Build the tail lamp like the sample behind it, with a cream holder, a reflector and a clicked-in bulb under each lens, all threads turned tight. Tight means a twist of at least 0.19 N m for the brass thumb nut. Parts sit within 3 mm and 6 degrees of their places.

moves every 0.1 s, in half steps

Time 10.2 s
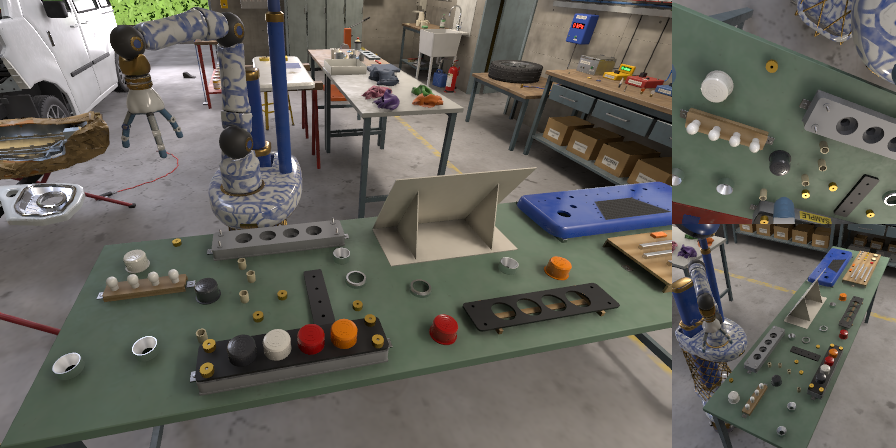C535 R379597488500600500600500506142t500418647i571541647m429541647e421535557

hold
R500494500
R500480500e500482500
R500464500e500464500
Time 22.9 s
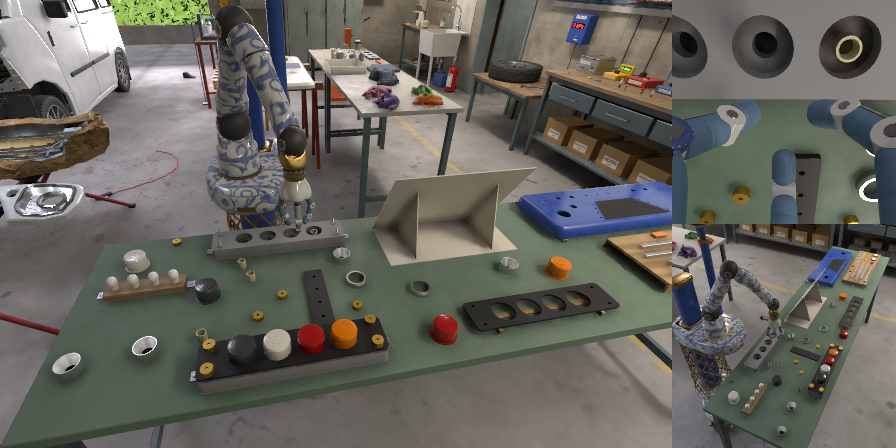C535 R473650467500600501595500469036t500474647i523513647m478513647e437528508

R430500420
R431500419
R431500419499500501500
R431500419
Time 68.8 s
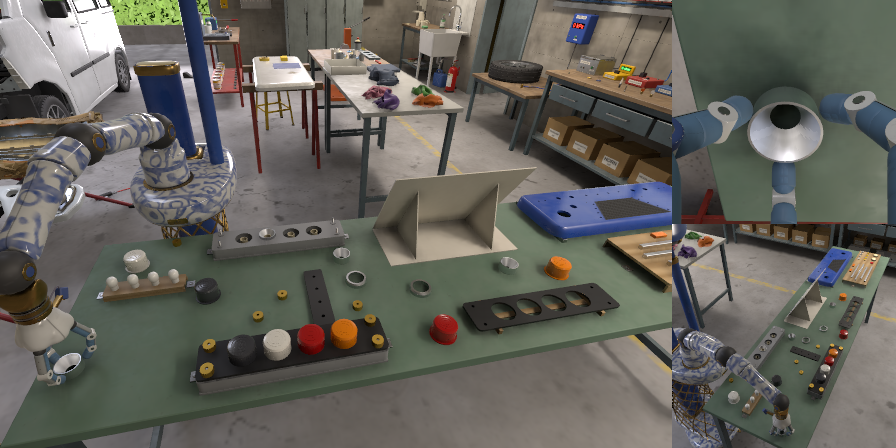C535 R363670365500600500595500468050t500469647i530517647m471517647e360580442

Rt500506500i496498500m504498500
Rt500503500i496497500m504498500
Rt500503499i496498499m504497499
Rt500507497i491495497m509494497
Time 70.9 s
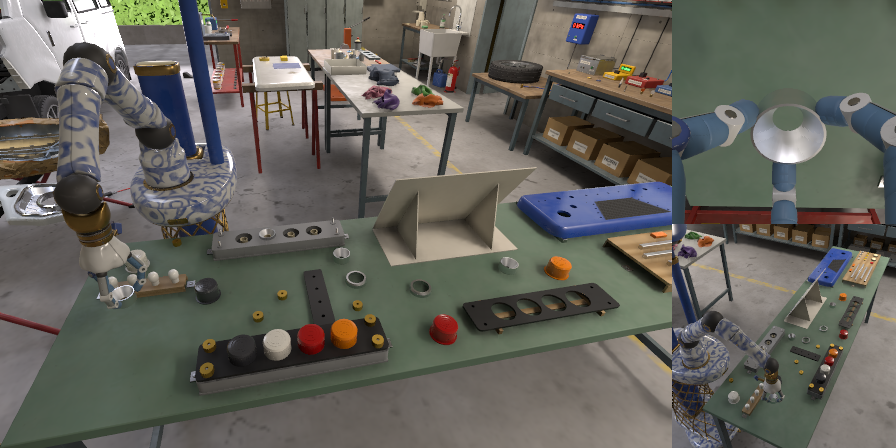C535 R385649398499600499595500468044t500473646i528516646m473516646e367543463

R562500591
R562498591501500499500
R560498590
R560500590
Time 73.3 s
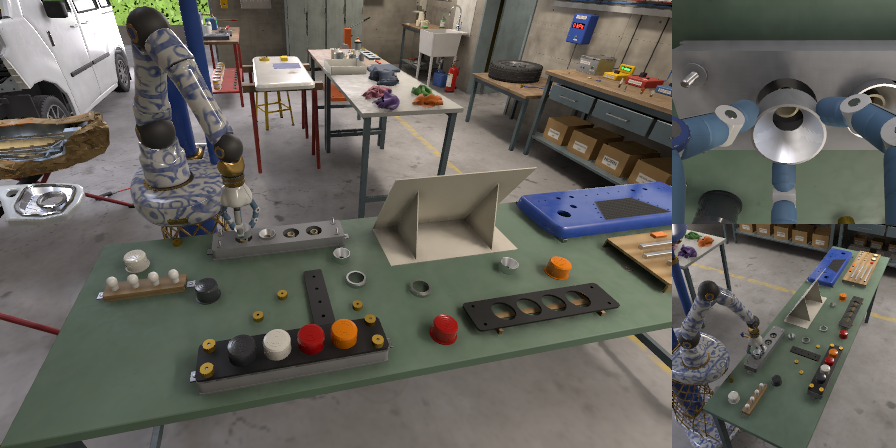C535 R433657471500600500595500468044t500473646i527516646m473516646e390528494

R497528500
R499520499
R500516500
R500512500
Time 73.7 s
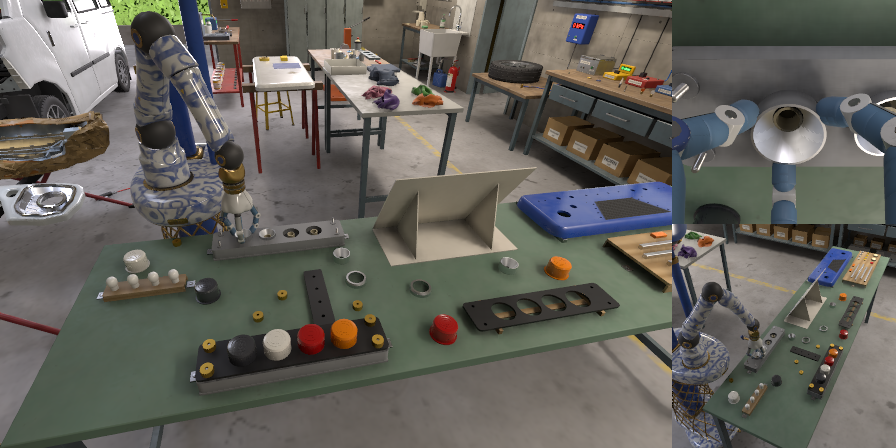C535 R433662471500600500595500468044t500473646i527516646m473516646e393530492

R500508500
hold
Rt500509497m514493495
hold
Rt500507498i489494497m511495497
Rt500503499i496498499m504498499
Rt500499500i501500500m499500500
Rt500499500i501501500m499500500
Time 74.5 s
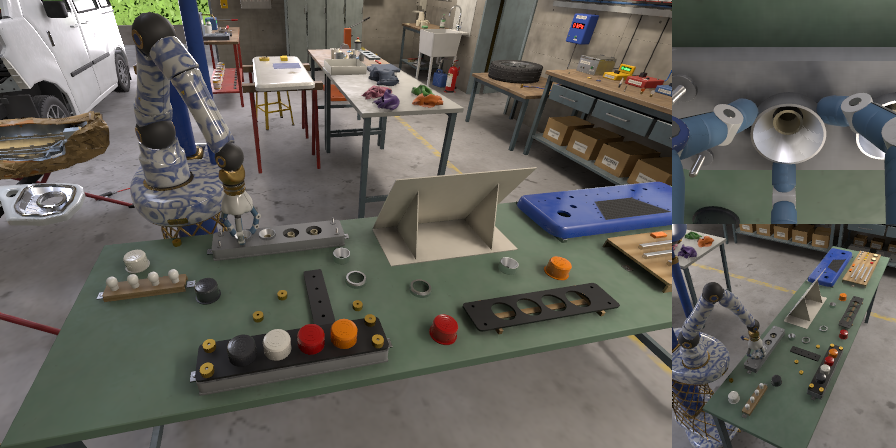C535 R433662471500600500595500468047t500471647i528517646m471516647e394531491

Rt500498500i501501500m499501500
Rt500498500i502501500m498501500
Rt500493500i505503500m495503500
Rt500493500i506504500
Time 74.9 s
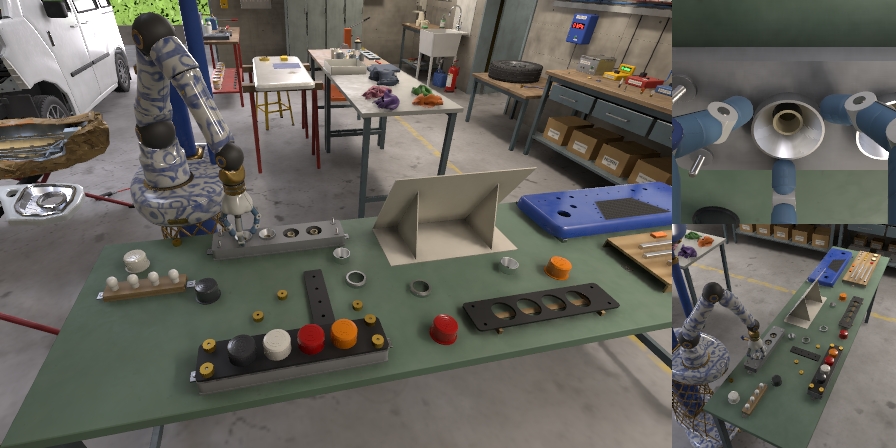C535 R433662471500600500595500468055t500466647i531518646m468518647e394531491

Ri506503500m498501500
Ri505502500
Rt500499500
hold
hold
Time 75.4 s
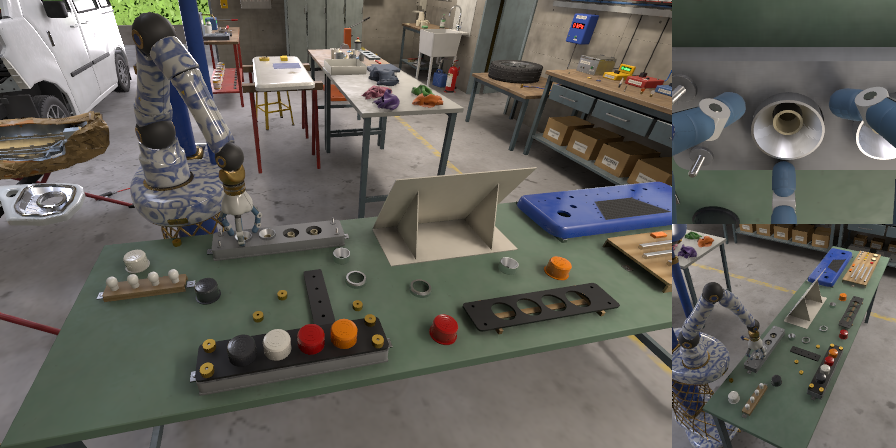C535 R433662471500600500595500468062t500463647i536521646m467519647e394531491

R500482500i500500501
R500462500t500502499i498499500m503498499
R499434501t500507499i492495499m508495498
R497418503500502500500t500508498i489494497m510494497
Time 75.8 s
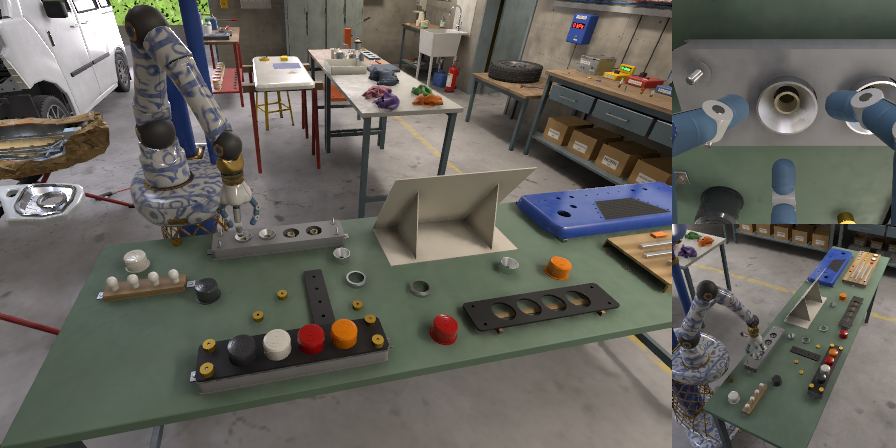C535 R433652471500600500595500468052t500467646i532518646m472516645e389527495

R497432508500512500500t500503499i494497499m505497499
R497458511500524500500t500495501i502501501m496503501
R500480511501532501500t500491502i507504502m490506502
R497490508503536500500t500492501
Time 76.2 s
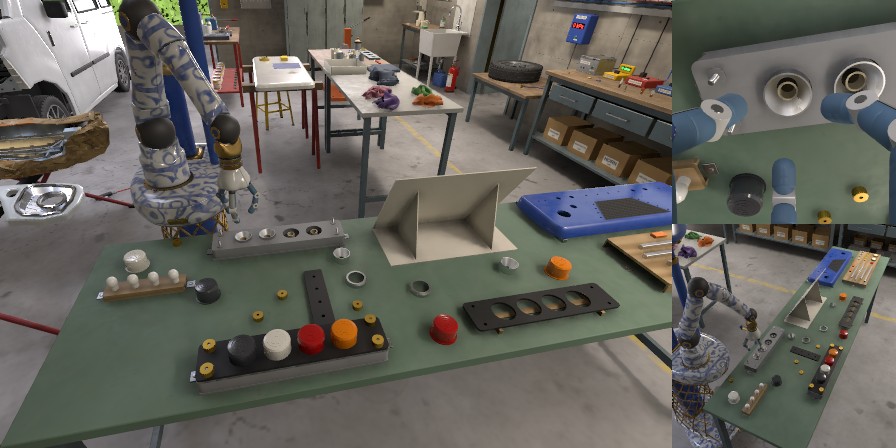C535 R432644473500600500588500452057t500463647i532519646m469518646e383523502

R497494508501536499500
R499496507500536500500
R499496507500538500500
R499496507500538500500
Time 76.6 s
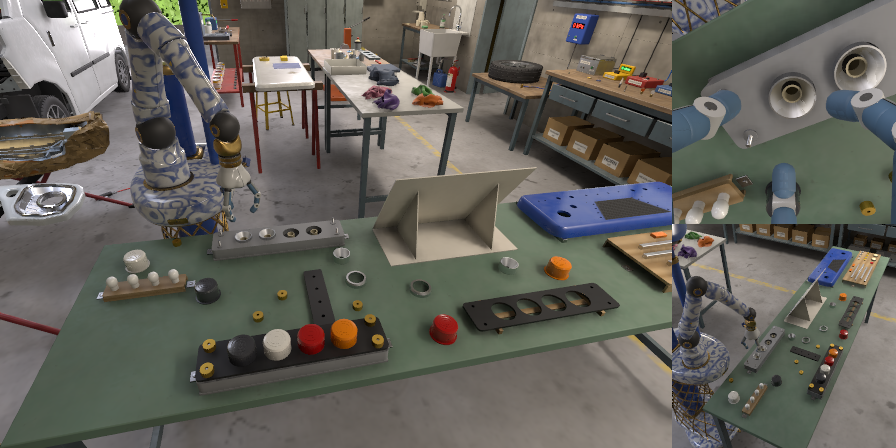C535 R432643475500600500571500429063t500460646i534520647m466520646e383522504

R499496510500536500500
R497498511500536500500
R497498511500536500500
R497498511500536500500
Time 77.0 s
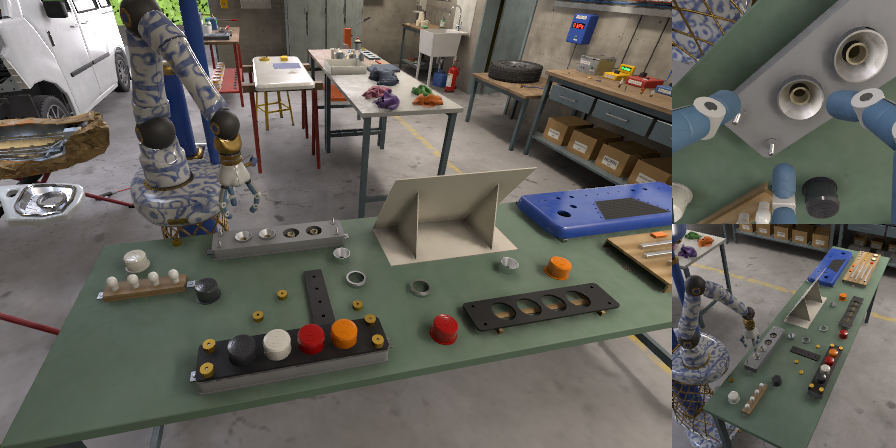C535 R431643477500600500550500413063t500460646i534520647m466520646e382522506

R497498511500538500500
R497500511500538500500
R497500511501536499500
R499500510501536499500
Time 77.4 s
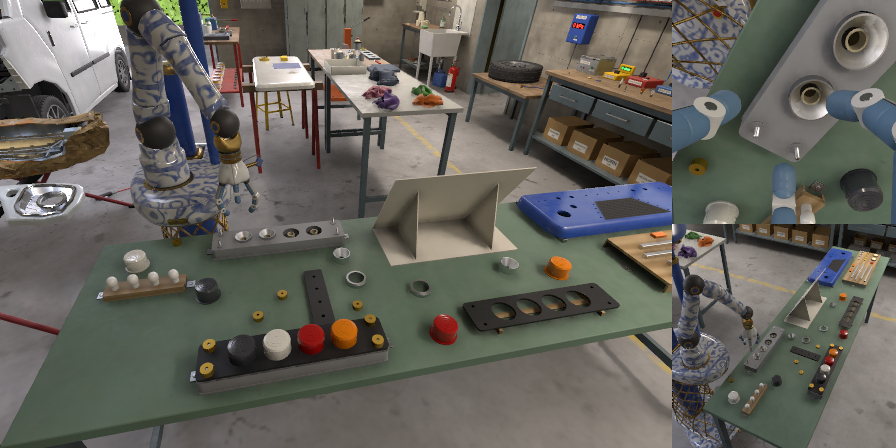C535 R431643479500600500524500403063t500460646i534520647m466520646e382521508

R499500510500536500500
R497500511500536500500
R497498511500538500500
R497498511500538500500
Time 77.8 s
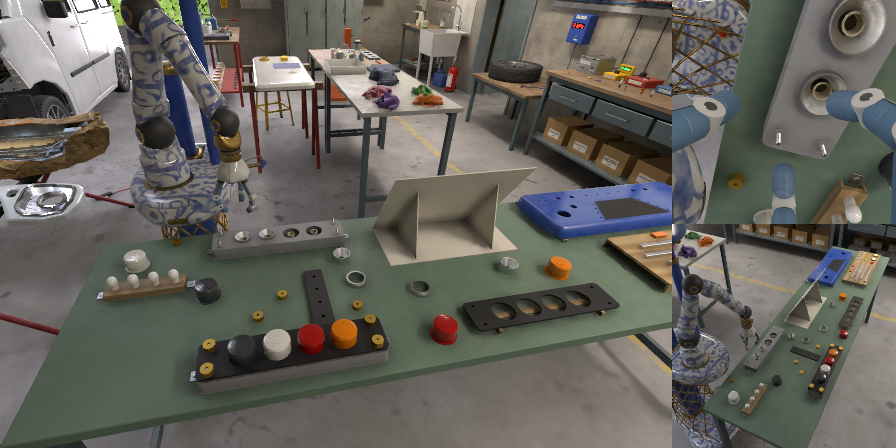C535 R430643482500600500496500400063t500460646i534520647m466520646e382521510

R499500510500536500500
R499500507500536500500
R499500504500536500500
R500500503500536500500
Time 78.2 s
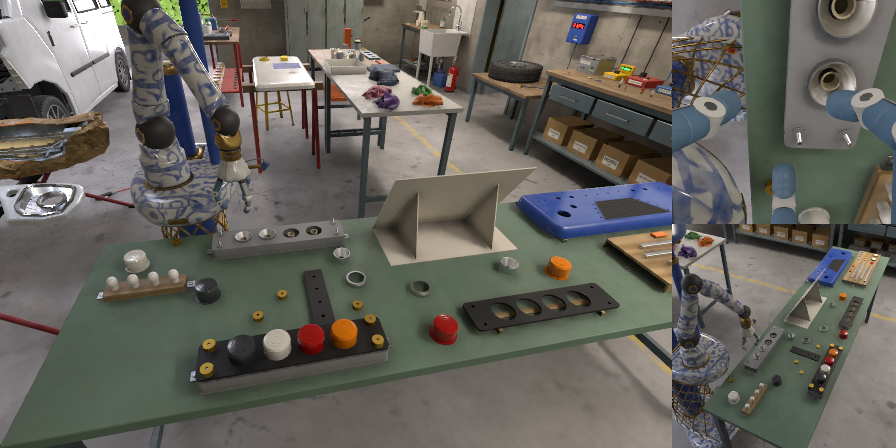C535 R430643483500600500470500405063t500460646i534520647m466520646e381521511

R500500503500534500500
R499502504500532500500
R497512511500520500500
R497520514
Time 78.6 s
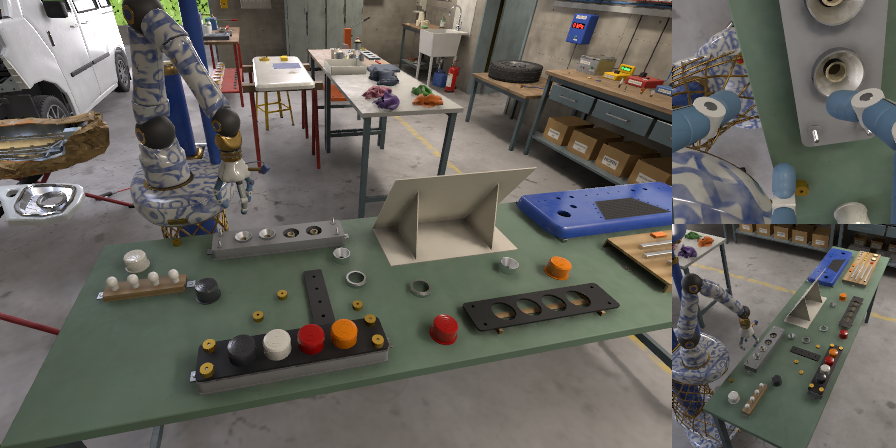C535 R430644485500600500453500412063t500460646i534520647m466520646e382521511

R497514511
R499504504
hold
hold
B499503500
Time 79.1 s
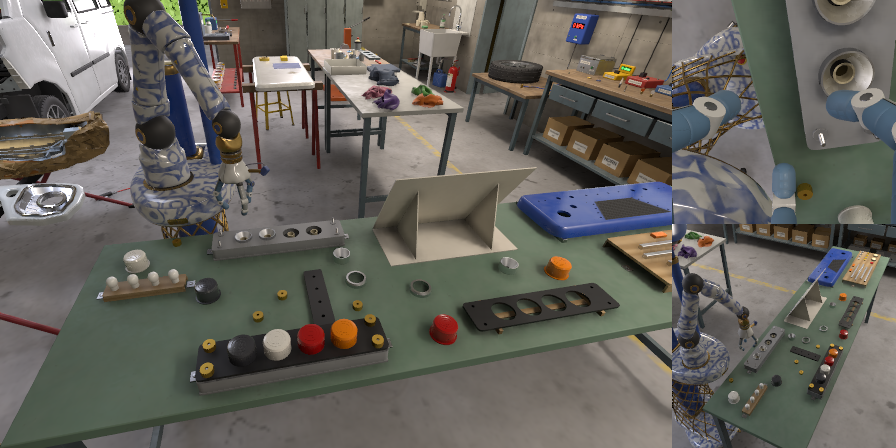C535 R430646486500600500453500412063t500460646i534520647m466520646e383521511

B498510500
B495519499
B493527499
B492532498
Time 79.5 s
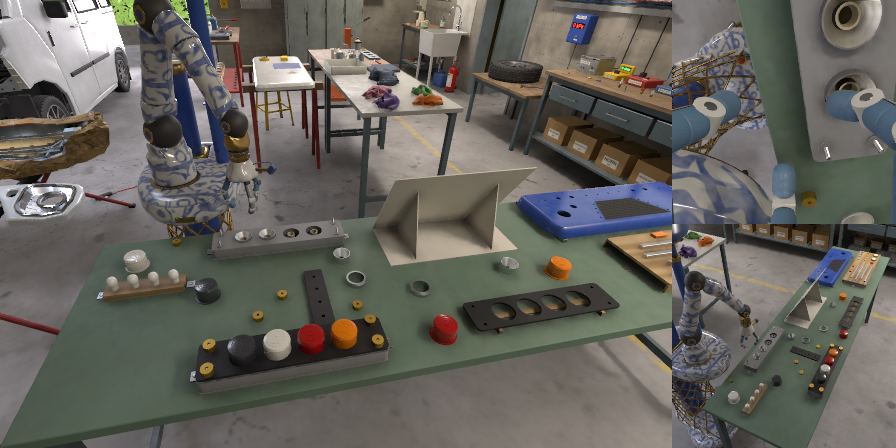C535 R436646489500600500453500412063t500460646i534520647m466520646e389521514

B493532498
B494527499
B495518500
hold
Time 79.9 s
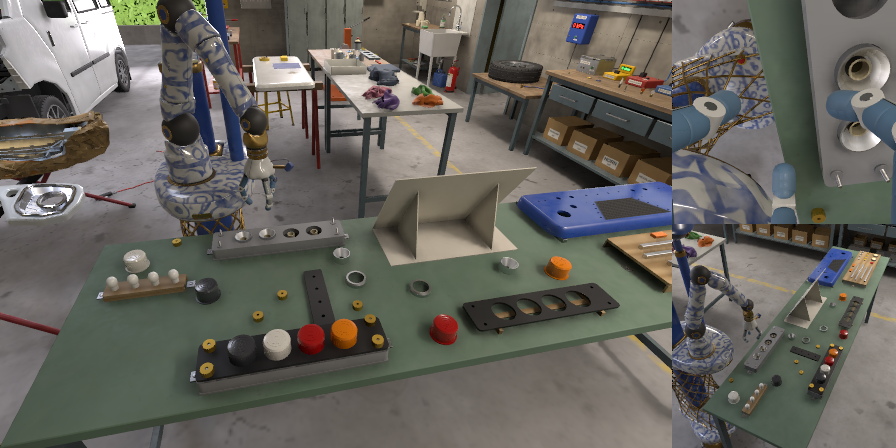C535 R447646493499600500453499412063t500460646i534520647m466520646e400521519

B500503500
B501505500
B500510500
B499515500
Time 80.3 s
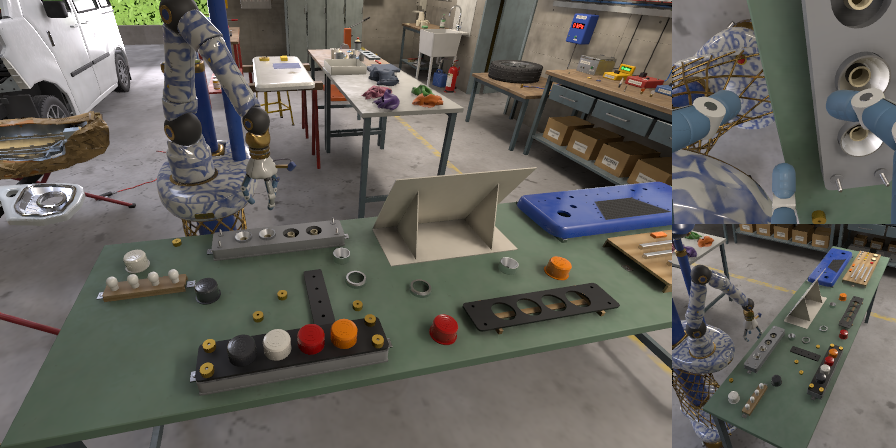C535 R449646494500600500452500412063t500460646i534520647m466520646e402521519

B500519500
B500523500
B500527500
B500531500
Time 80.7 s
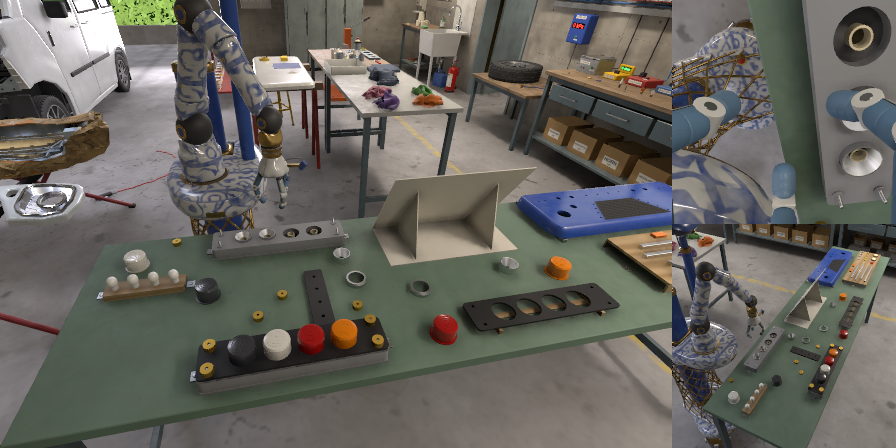C535 R458646496500600500452500412063t500460646i534520647m466520646e411521521

B500534500
B500537500
B500540500
B500543500
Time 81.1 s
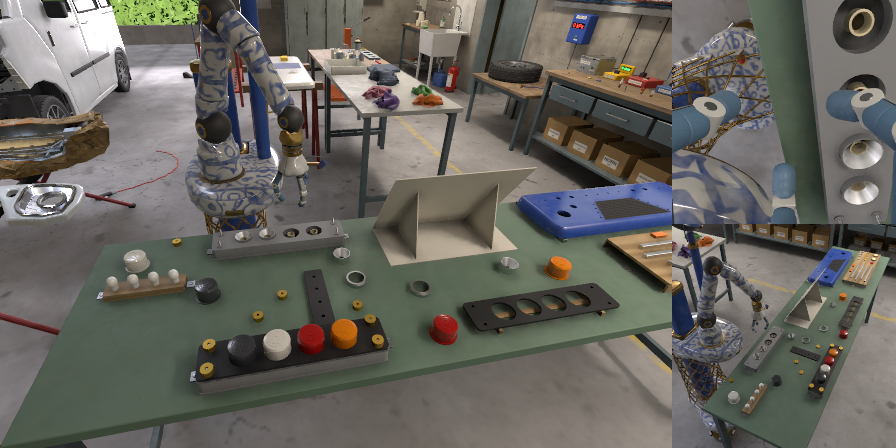C535 R473646499500600500453500412063t500460646i534520647m466520646e427521524

B500545500
B500547500
B500548500
B500550500
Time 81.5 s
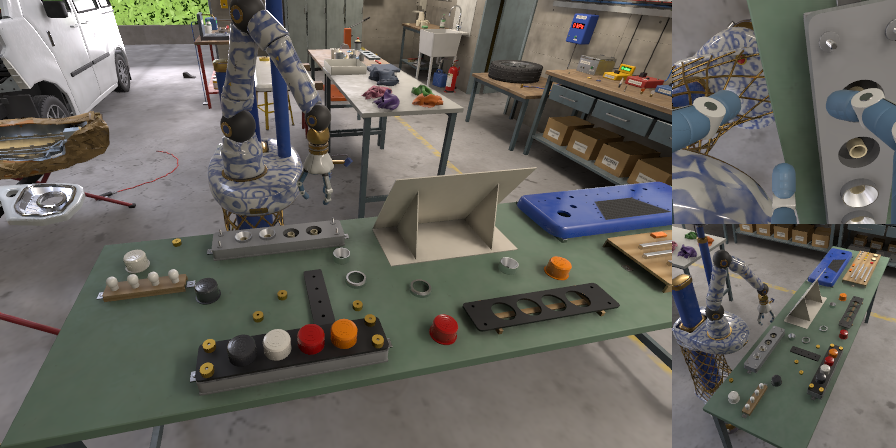C535 R493646503500600500453500412063t500460646i534520647m466520646e446521528

B500551500
B500552500
B500552500
B500552500
